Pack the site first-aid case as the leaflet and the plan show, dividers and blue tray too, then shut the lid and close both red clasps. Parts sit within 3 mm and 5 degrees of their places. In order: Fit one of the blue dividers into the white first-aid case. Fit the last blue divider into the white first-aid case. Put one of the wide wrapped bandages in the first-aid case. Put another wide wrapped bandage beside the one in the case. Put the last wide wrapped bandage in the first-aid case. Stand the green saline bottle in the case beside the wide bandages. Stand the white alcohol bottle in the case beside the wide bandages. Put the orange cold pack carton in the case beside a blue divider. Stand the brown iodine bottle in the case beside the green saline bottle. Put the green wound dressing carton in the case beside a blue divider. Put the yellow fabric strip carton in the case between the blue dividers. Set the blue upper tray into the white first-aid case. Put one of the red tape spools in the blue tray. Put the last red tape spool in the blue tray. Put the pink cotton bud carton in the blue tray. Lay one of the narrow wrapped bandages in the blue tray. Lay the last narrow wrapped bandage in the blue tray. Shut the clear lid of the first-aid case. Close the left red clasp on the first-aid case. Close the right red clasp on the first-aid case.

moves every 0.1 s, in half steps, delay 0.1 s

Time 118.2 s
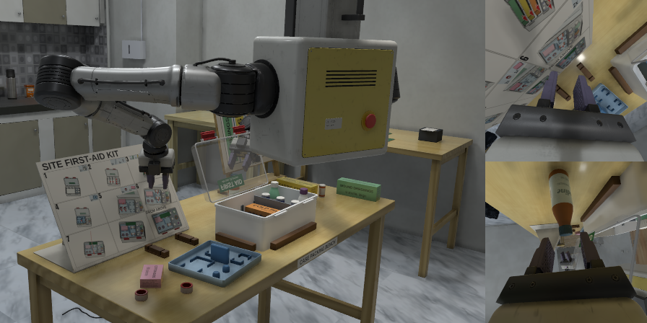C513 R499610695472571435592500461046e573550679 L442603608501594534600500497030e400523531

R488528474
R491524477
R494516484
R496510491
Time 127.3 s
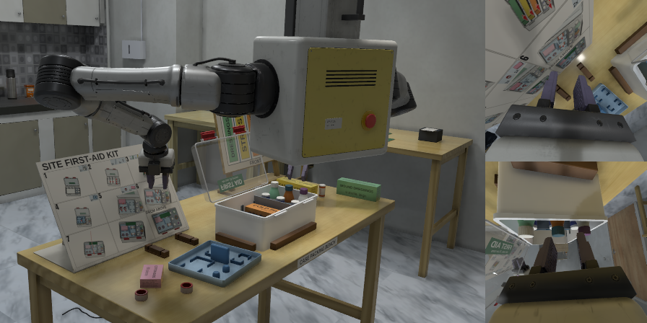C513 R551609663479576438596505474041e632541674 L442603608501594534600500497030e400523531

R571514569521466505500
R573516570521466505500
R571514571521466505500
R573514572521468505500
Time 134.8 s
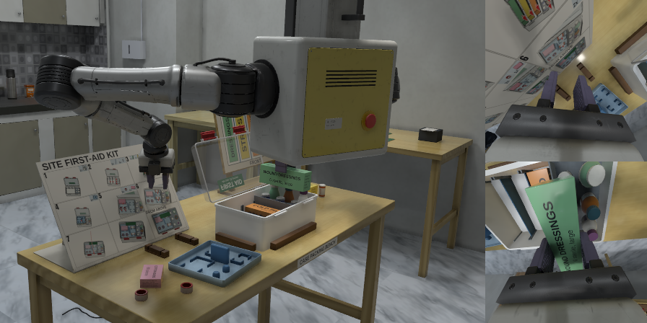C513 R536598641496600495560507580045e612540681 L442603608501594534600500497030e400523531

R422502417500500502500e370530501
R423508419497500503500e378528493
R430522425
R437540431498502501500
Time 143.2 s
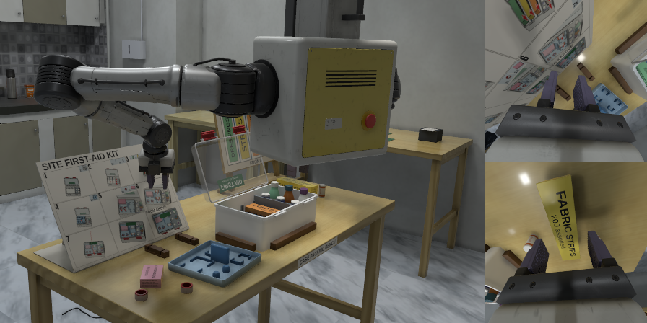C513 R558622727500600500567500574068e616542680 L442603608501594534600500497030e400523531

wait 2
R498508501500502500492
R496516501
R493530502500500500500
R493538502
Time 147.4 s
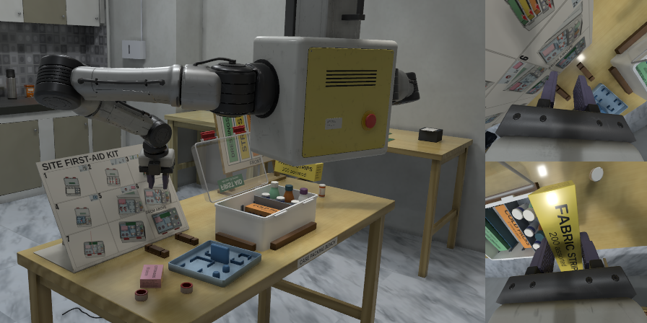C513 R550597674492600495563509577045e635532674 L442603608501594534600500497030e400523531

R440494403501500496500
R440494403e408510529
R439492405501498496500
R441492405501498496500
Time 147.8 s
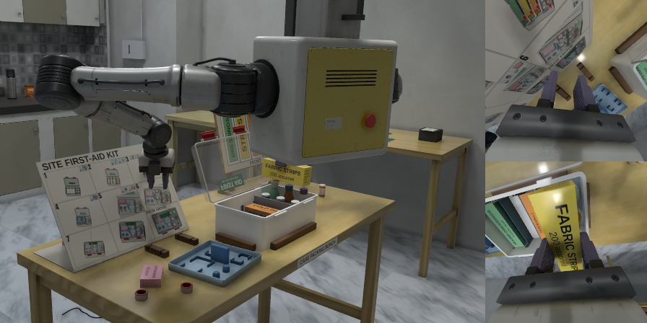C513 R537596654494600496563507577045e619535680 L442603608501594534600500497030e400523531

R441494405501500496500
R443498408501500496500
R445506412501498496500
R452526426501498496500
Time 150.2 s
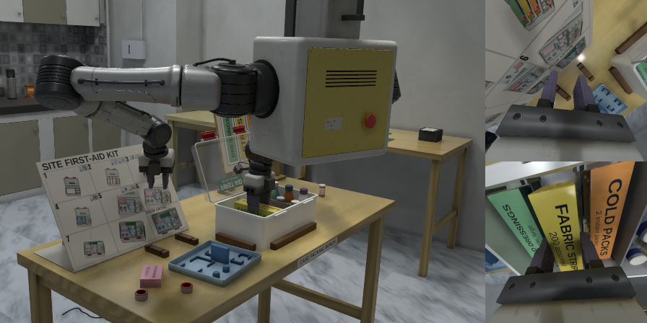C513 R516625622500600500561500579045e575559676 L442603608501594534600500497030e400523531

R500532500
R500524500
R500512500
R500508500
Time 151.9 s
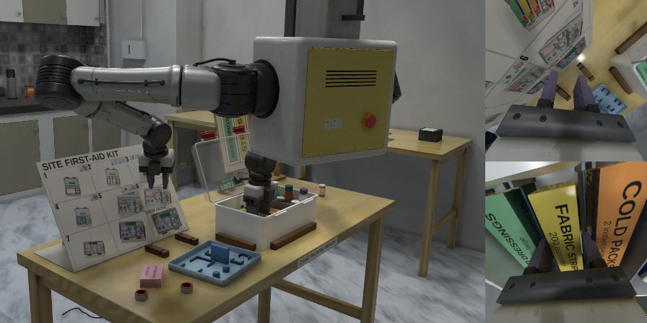C513 R516632622500600500561500579046e575563674 L442603608501594534600500497030e400523531

R500500500500500500493
hold
R500500500500500500493
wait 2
R498498501
R497498503
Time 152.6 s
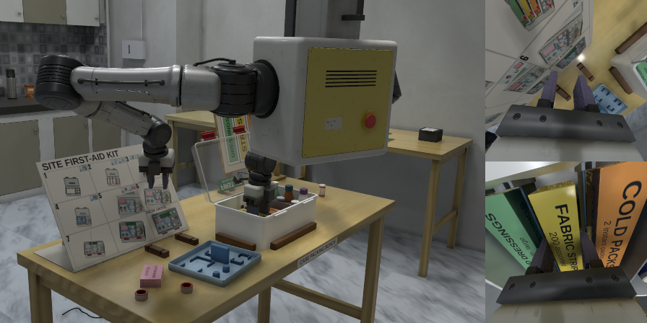C513 R516632622500600500561500579045e575563674 L442603608501594534600500497030e400523531

R495498505
R495498505
R495500503
hold
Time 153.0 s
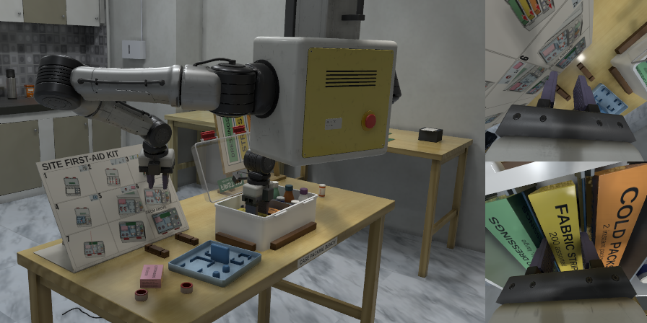C513 R516631623500600500561500579045e575563674 L442603608501594534600500497030e400523531

hold
R500500500
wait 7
R500500500500500500510
R500500500500500500505
hold
hold
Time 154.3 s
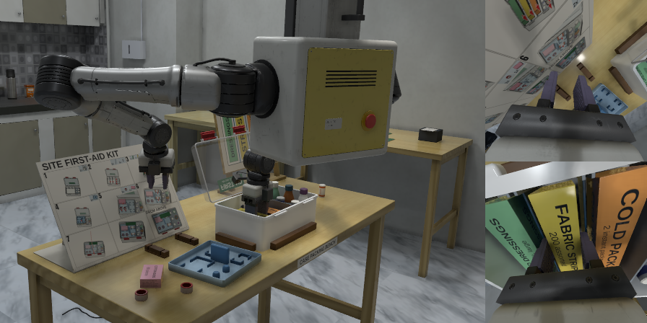C513 R515632623500600500561500579046e575563674 L442603608501594534600500497030e400523531

hold
hold
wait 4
R500494500 L505504495500496498500
R500486502 L513508489499492498500
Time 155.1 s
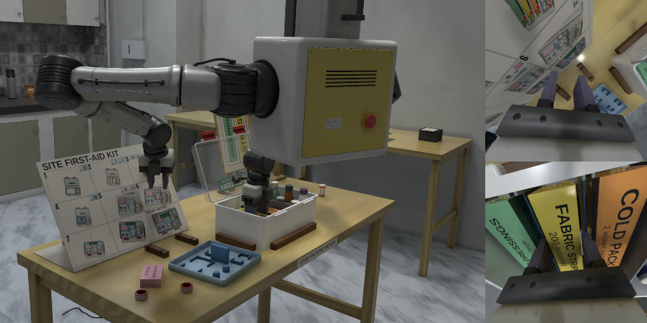C513 R515632623500600500561500579050e575563674 L442603608501594534600500497030e400523531

R502472507e500476510 L526514478495484497500
R507460514 L536520470493476496500
R516448529 L546526462491470496500
R523438541 L555530454489466495500
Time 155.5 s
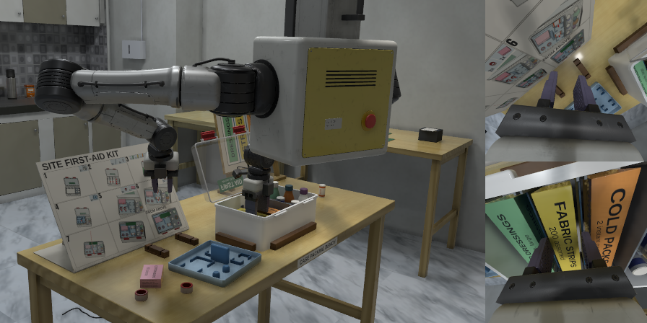C513 R516626624499600500561500579050e575559676 L447605604499595531600498508030e400526532

R530432555 L560532451489464493500e504536524
R533430566 L557532452489464493500
R536432571500502498500 L555530452489464493500
R538436571 L557530452487464493500
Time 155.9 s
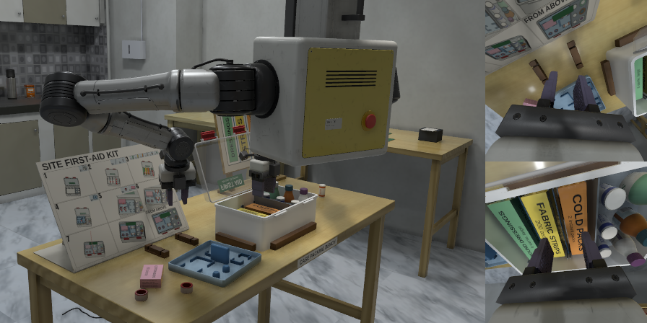C513 R521613635499600500561500579050e586548681 L458612594496597524594496533030e401534536

R539446574500502500500 L558532450487464495500
R542458580500504500500e580452501 L558532450489464495500e516554529
R545472585500506500500e580460495 L557530452489464493500e518552525
R546482590500506500500e579470491 L557530452489464493500
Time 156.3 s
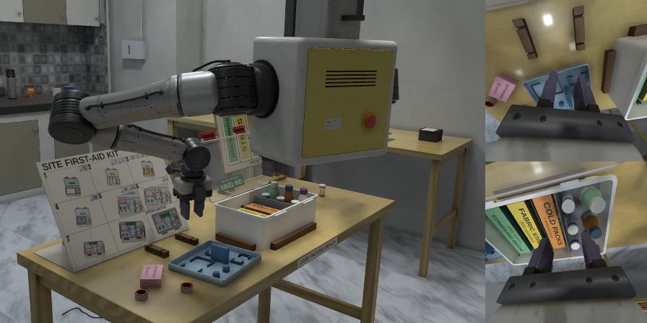C513 R530601650500600500563500578050e603537683 L470618584495599514582496556030e404545541

R547488592500506500500e578480486 L558532450489464493500
R549492593500506500500e568484484 L557532452489464493500
R550500591500508498500e560488484 L552526457489468495500
R549506593500508498500e547490485 L544522464491472496500
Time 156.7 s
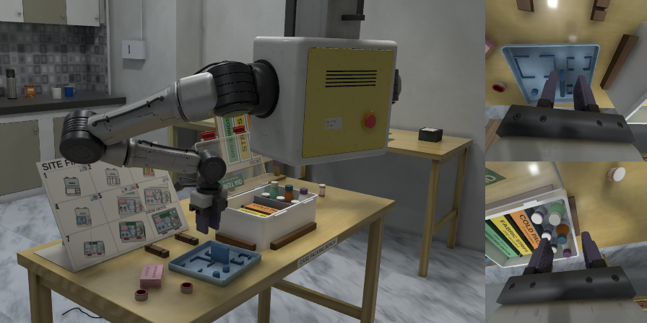C513 R540598669499600500566500575050e618532681 L482625574498600506565497576030e408558544

R547512592500508500500 L531516473493480496500
R546516590500508500500 L521510482497488497500
R542518580500508500500 L510506492498494500500
R537516569502506500500
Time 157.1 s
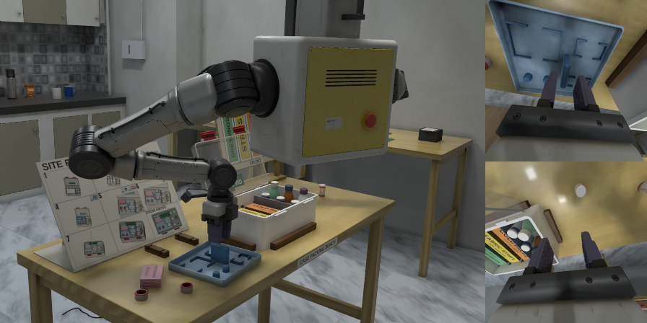C513 R550600688500600499570500571050e627531677 L489628568500600500552500585030e412566545

R527512550
R515508531500502500500
R507504514
hold
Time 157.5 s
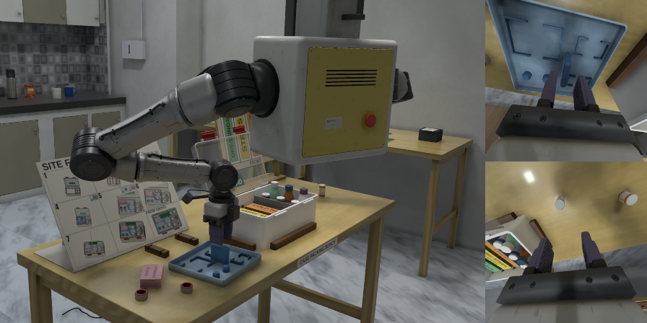C513 R555603699500600500572500569050e630532676 L490629568500600500551500586030e413566545

hold
hold
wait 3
L500506500500500500496
L499516498
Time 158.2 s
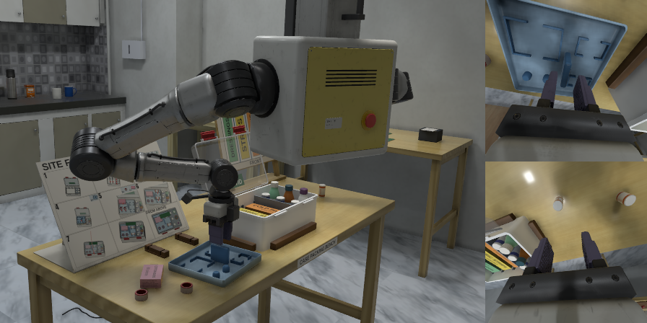C513 R556603700500600500573500569050e630532676 L489629568499600500552500586030e413566545

L499530498
L499538498
L500536498
L500532500500500498500
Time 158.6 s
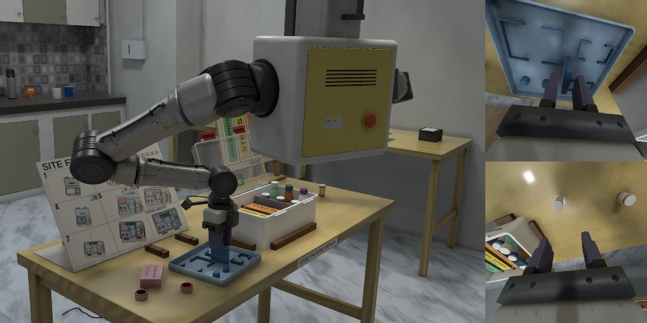C513 R556603700500600500573500569050e630532676 L489634567499600500552500586026e414568544

L500522500
L500512500
L500504500
hold
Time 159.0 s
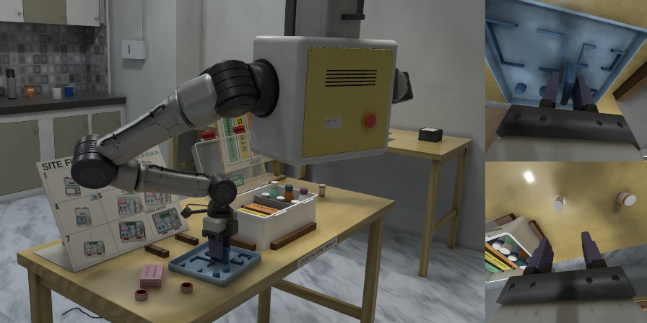C513 R556603700500600500573500569050e630532676 L489639567500600500552500586026e414570542

hold
L500500500500500500474
hold
hold
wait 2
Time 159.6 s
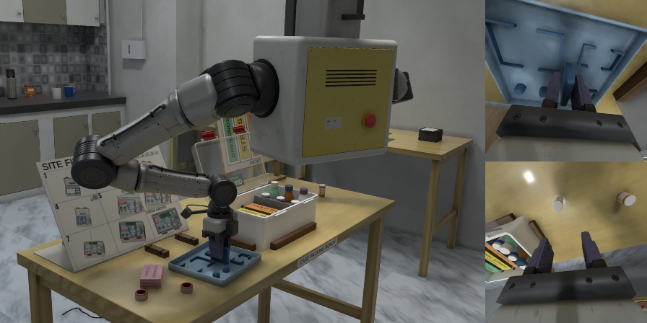C513 R556603700500600500573500569050e630532676 L489639567500600500552500586018e414570542

hold
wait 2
L500494500
L500486500e496492509
L501470506497496497500
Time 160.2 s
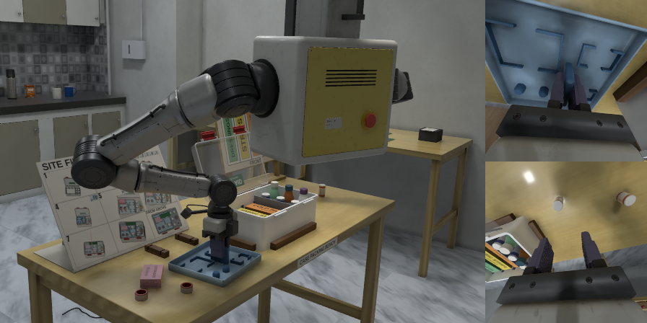C513 R556603700500600500573500569050e630532676 L489639567500600500552500586012e414570542

L501450513492492492500
L502426523487486486500
L503408530483480484500e481448520
L505398536482478481500e480440524
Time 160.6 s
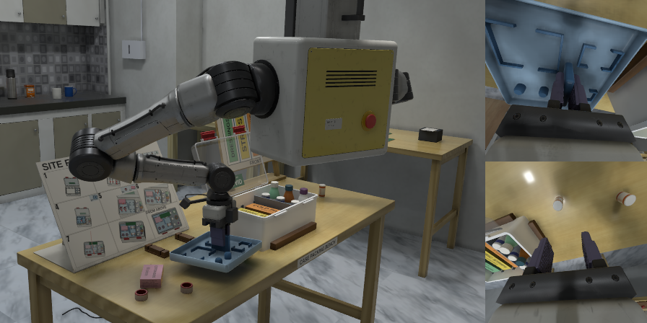C513 R556603700500600500573500569050e630532676 L490629570506600495547502588012e412565544

L506396541481478479500e482440522
L513406547482482481500e489450534
L520424554487488486500e500464549
L535454568497498495500e520484577
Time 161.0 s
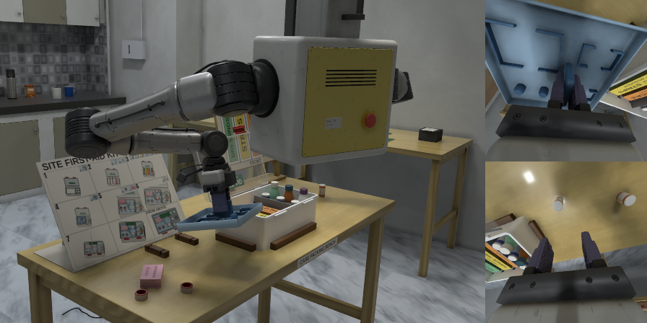C513 R556603700500600500573500569050e630532676 L491608578521597484533508594012e408554550

L544482581505508503500e538498598
L554504592512518509500e555506612
L559514595514522512500e568506616
L560518597515524514500e575502611
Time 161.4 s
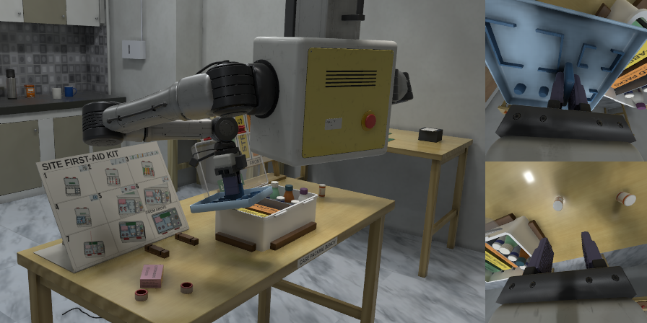C513 R556603700500600500573500569050e630532676 L499603594519597485537507592012e415552569

L560520597517524515500
L557520594517524515500
L554520590515522514500
L544518573514518512500
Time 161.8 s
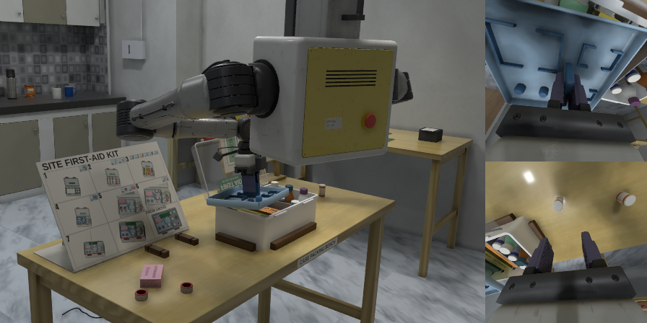C513 R556603700500600500573500569050e630532676 L512607614507599493552502585012e432552590

L532518553510514509500
L517514531507508506500
L507510514
hold
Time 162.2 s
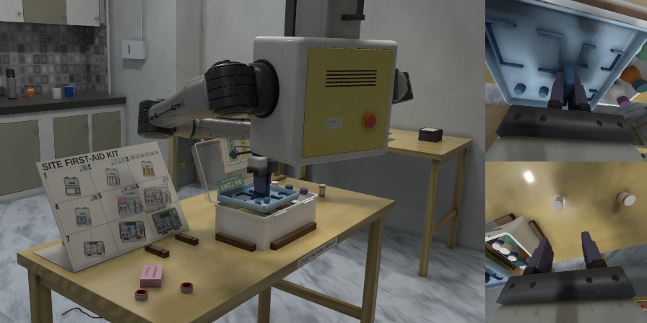C513 R556603700500600500573500569050e630532676 L519610625500600500561500579012e442553599

L498502500
hold
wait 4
L500500500
L500502500
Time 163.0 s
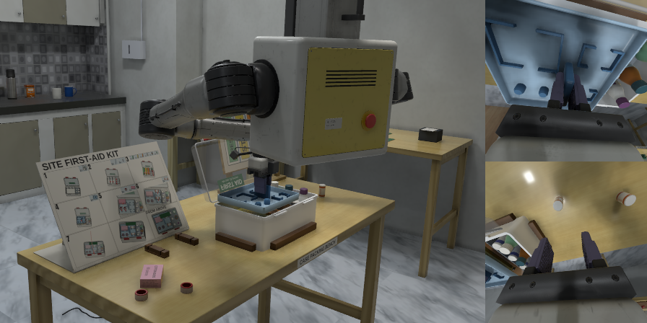C513 R556603700500600500573500569050e630532676 L519611626500600500561500579012e443553599

L500506498
L500508498
L500510500
L500510502
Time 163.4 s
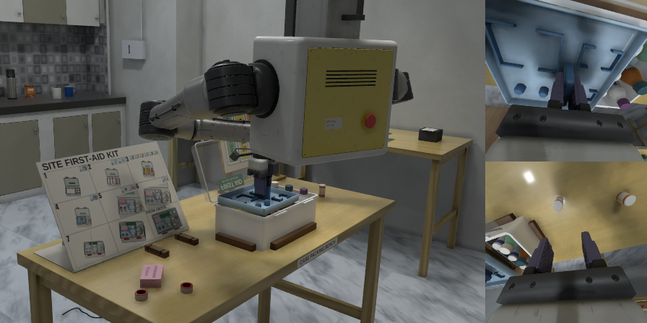C513 R556603700500600500573500569050e630532676 L519612626500600500561500579012e443554599

L500510500
L500510500
L500510500e500500500
L500510500e500500500
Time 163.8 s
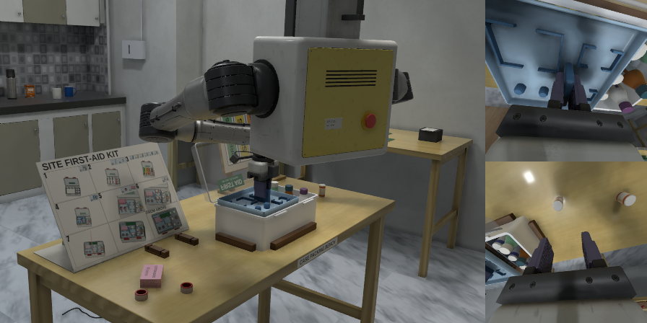C513 R556603700500600500573500569050e630532676 L519614626500600500561500579012e443555599

L500508500e502500500
L500510500
L500510500
L500510500
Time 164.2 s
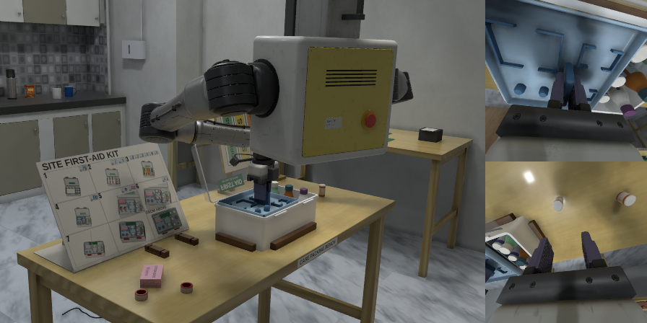C513 R556603700500600500573500569050e630532676 L519616626500600500561500579012e443555599

L500510500
L502510500
L502510500
L500510500
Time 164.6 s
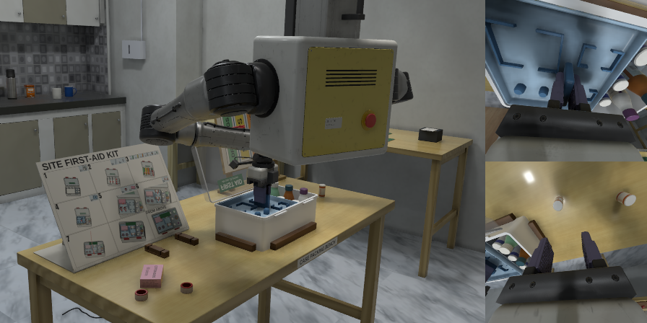C513 R556603700500600500573500569050e630532676 L519619626500600500561500579012e444557598

L500510500
L500510500
L500508500
hold
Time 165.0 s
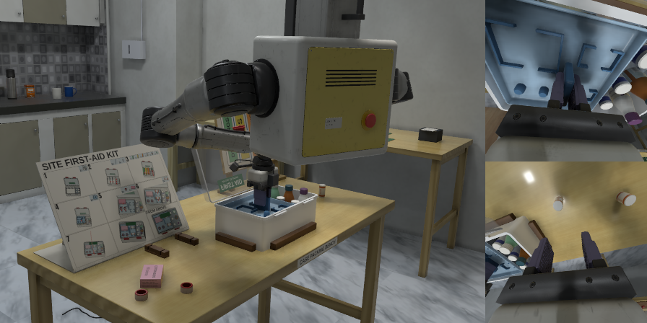C513 R556603700500600500573500569050e630532676 L519621626500600500561500579012e444558598

hold
L500502500500502500516
hold
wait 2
L500500500
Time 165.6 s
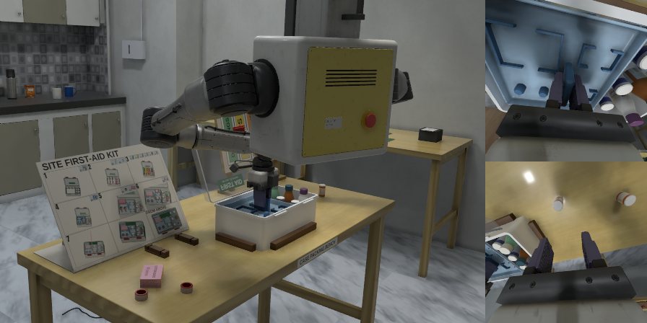C513 R556603700500600500573500569050e630532676 L519622626500600500561500579020e444558598

hold
hold
hold
L500494500
L500486500
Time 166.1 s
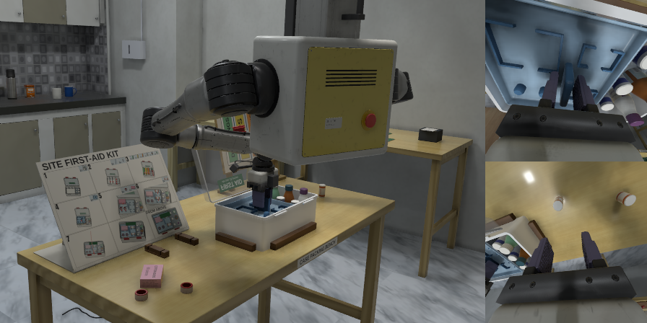C513 R556603700500600500573500569050e630532676 L519622626500600500562500579028e444558598

L498472500
L496462499
L486452499
L475448494e470464495
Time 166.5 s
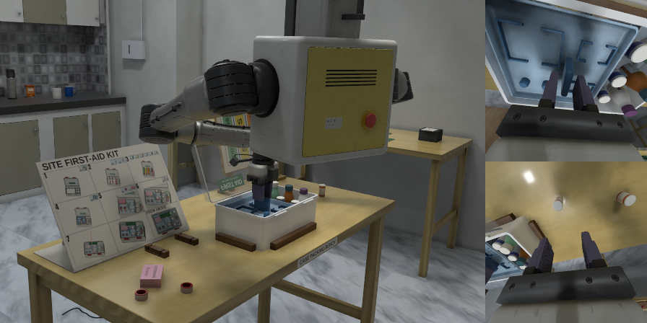C513 R556603700500600500573500569050e630532676 L519615625500600500562500579028e443556598

L461450482500498498500e457462483
L454462470499496498522
L461484451497492495500
L473504436498488493500
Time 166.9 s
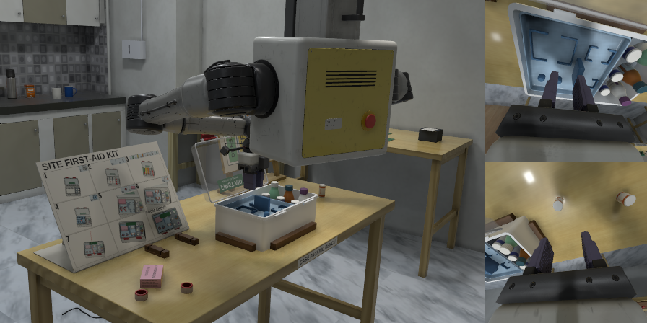C513 R556603700500600500573500569050e630532676 L511606621502600500560499580028e435549595

L489524419497484489500
L496536408497482489500
L491536405495482486500
L478530404495480486500e455532417
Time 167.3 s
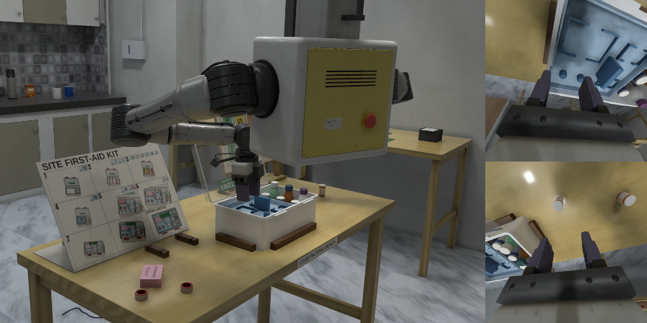C513 R556603700500600500573500569050e630532676 L508611604509600499550497586050e427555584

L463524406495480486500
L451520407495480486500
L444518408495480486500
L440518411497480487500e445486357
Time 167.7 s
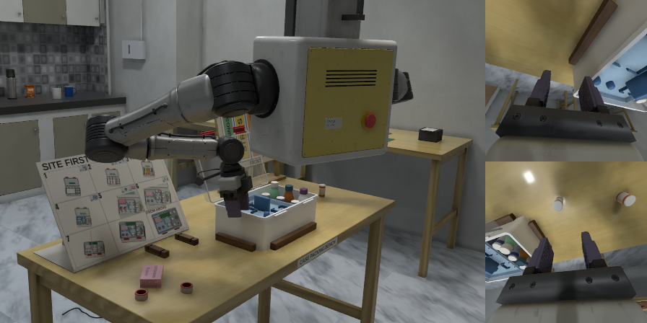C513 R556603700500600500573500569050e630532676 L500616585520598498537495593050e416560563

L435520414497482489500
L431522419495484488500
L429522419495484488500
L430520417497484489500
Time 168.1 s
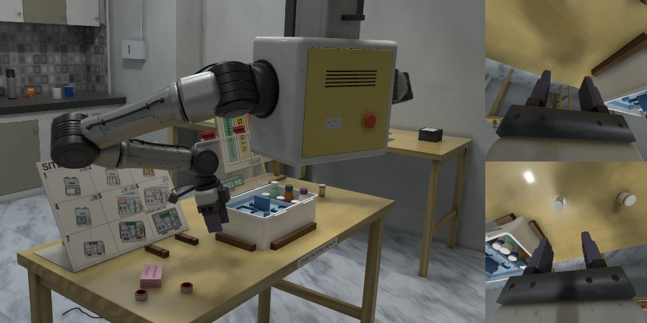C513 R556603700500600500573500569050e630532676 L487620567528596498524495597050e406556532

L430518417499484489500
L430520417497484489500
L429522419497482489500
L429520421497482489500
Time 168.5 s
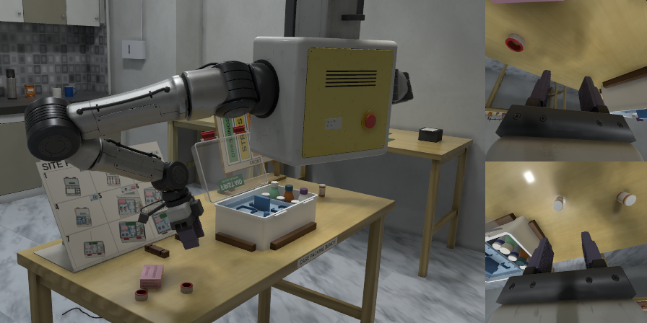C513 R556603700500600500573501569050e630532676 L472624550536593500512495599050e406544500

L429520419496484491500
L429520419496484491500
L429522421497484489500
L428520423497484489500
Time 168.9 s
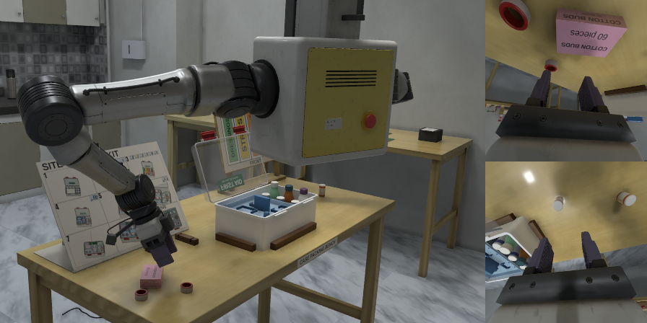C513 R556603700500600500573500569050e630532676 L457628533543590503499497600050e413531479

L435518428498486491500
L445516439498488493500
Re498500500 L462512455498492493500e515490479
L476506473499496496500
